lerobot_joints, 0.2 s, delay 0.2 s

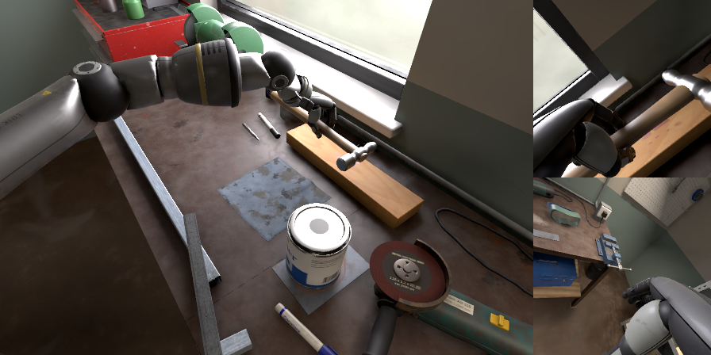R joints 102 74 -20 135 -92 107 -128, 529 -287 286, 0 0 -100, 100 0 0, 81, tips 13 -10 103, 18 89 104, 3 90 105, -11 90 102, -24 88 86. L joints -33 99 63 60 83 -48 29, 673 711 121, 12 -4 -99, -72 -69 -6, 3, tips 14 -31 102, 21 -48 104, 5 -44 101, -9 -37 48, -18 -35 43. Torso joints 112. Camera 658 129 536, -14 70 -70, 98 18 -2
{"right_j1.pos": 101.6, "right_j2.pos": 74.1, "right_j3.pos": -19.7, "right_j4.pos": 135.4, "right_j5.pos": -92.1, "right_j6.pos": 107.4, "right_j7.pos": -128.2, "right_grip.pos": 100, "right_thumb_x.pos": 12.5, "right_thumb_y.pos": -10.4, "right_thumb_z.pos": 103.3, "right_index_x.pos": 17.8, "right_index_y.pos": 89.0, "right_index_z.pos": 104.3, "right_middle_x.pos": 3.3, "right_middle_y.pos": 89.6, "right_middle_z.pos": 105.3, "right_ring_x.pos": -10.6, "right_ring_y.pos": 89.9, "right_ring_z.pos": 102.2, "right_little_x.pos": -23.7, "right_little_y.pos": 87.8, "right_little_z.pos": 85.8, "left_j1.pos": -32.6, "left_j2.pos": 99.3, "left_j3.pos": 63.2, "left_j4.pos": 60.0, "left_j5.pos": 83.0, "left_j6.pos": -48.3, "left_j7.pos": 29.4, "left_grip.pos": 4, "left_thumb_x.pos": 13.5, "left_thumb_y.pos": -30.8, "left_thumb_z.pos": 102.4, "left_index_x.pos": 20.5, "left_index_y.pos": -48.2, "left_index_z.pos": 104.0, "left_middle_x.pos": 4.8, "left_middle_y.pos": -44.4, "left_middle_z.pos": 101.5, "left_ring_x.pos": -8.8, "left_ring_y.pos": -37.1, "left_ring_z.pos": 47.9, "left_little_x.pos": -18.3, "left_little_y.pos": -35.0, "left_little_z.pos": 43.2, "t1.pos": 112.4}

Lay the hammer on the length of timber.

{"right_j1.pos": 100.9, "right_j2.pos": 74.4, "right_j3.pos": -19.7, "right_j4.pos": 135.4, "right_j5.pos": -92.2, "right_j6.pos": 106.9, "right_j7.pos": -128.3, "right_grip.pos": 100, "right_thumb_x.pos": 12.5, "right_thumb_y.pos": -10.3, "right_thumb_z.pos": 103.3, "right_index_x.pos": 17.8, "right_index_y.pos": 89.0, "right_index_z.pos": 104.3, "right_middle_x.pos": 3.3, "right_middle_y.pos": 89.6, "right_middle_z.pos": 105.3, "right_ring_x.pos": -10.6, "right_ring_y.pos": 89.9, "right_ring_z.pos": 102.2, "right_little_x.pos": -23.7, "right_little_y.pos": 87.8, "right_little_z.pos": 85.8, "left_j1.pos": -47.2, "left_j2.pos": 115.1, "left_j3.pos": 69.1, "left_j4.pos": 39.5, "left_j5.pos": 95.9, "left_j6.pos": -42.2, "left_j7.pos": 22.1, "left_grip.pos": 0, "left_thumb_x.pos": 14.6, "left_thumb_y.pos": -53.9, "left_thumb_z.pos": 91.2, "left_index_x.pos": 17.6, "left_index_y.pos": -35.1, "left_index_z.pos": 98.5, "left_middle_x.pos": 4.2, "left_middle_y.pos": -39.5, "left_middle_z.pos": 98.2, "left_ring_x.pos": -8.5, "left_ring_y.pos": -36.8, "left_ring_z.pos": 47.6, "left_little_x.pos": -17.8, "left_little_y.pos": -34.3, "left_little_z.pos": 43.7, "t1.pos": 113.9}
